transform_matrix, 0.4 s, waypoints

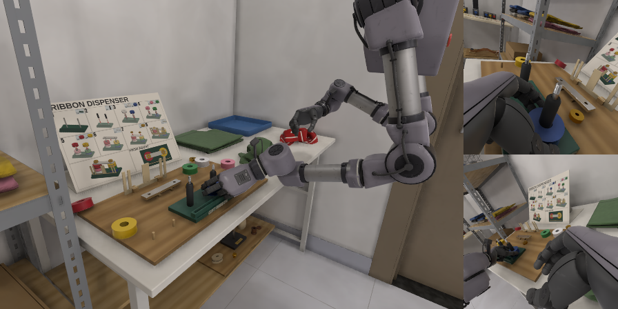R 271 -42 175, -30 82 -50, 94 34 0, 29, tips 15 25 125, 22 69 126, 5 69 125, -13 70 122, -33 70 109. L 397 339 45, 75 -9 -65, -15 -99 -4, 56, tips 15 -10 124, 24 -82 125, 5 -81 125, -12 -43 56, -28 -40 51. Base. Camera -67 932 437, 52 -77 -35, -82 -57 3
right matrix: -0.172 0.940 -0.296 0.271 0.467 0.342 0.815 -0.042 0.867 0.002 -0.498 0.175; gripper: 0.029; thumb: 0.015 0.025 0.125; index: 0.022 0.069 0.126; middle: 0.005 0.069 0.125; ring: -0.013 0.070 0.122; little: -0.033 0.070 0.109
left matrix: 0.641 -0.154 0.752 0.397 -0.133 -0.987 -0.089 0.339 0.756 -0.044 -0.653 0.045; gripper: 0.056; thumb: 0.015 -0.010 0.124; index: 0.024 -0.082 0.125; middle: 0.005 -0.081 0.125; ring: -0.012 -0.043 0.056; little: -0.028 -0.040 0.051
base: 0.000 0.000 0.000

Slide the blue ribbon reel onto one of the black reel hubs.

right matrix: -0.172 0.940 -0.296 0.271 0.468 0.342 0.815 -0.042 0.867 0.002 -0.498 0.174; middle: 0.005 0.068 0.125; little: -0.033 0.071 0.109
left matrix: 0.642 -0.167 0.749 0.398 -0.141 -0.985 -0.099 0.338 0.754 -0.042 -0.656 0.068; gripper: 0.068; thumb: 0.015 -0.006 0.124; index: 0.024 -0.087 0.125; middle: 0.005 -0.090 0.125; ring: -0.012 -0.041 0.063; little: -0.027 -0.038 0.057
